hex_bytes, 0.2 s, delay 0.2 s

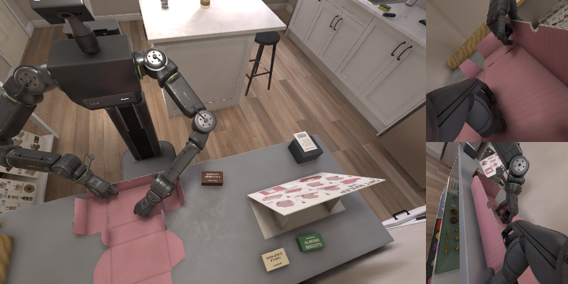R -388 838 273, 11 99 -5, 89 -12 -44, 37, tips 11 3 91, 13 68 92, 5 37 62, -8 34 56, -18 33 50. L -233 872 209, -1 100 -1, 84 1 54, 5, tips 14 -28 86, 15 -54 87, 5 -36 61, -8 -34 55, -18 -33 49. Base. Camera 1689, 6 84 55, 100 -7 0

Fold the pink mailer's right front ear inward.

76976282B82D80180DA3F800800800800800800800800800800800800800800800800800800800800800D75800800800800800800800800800800800800800800800800800800
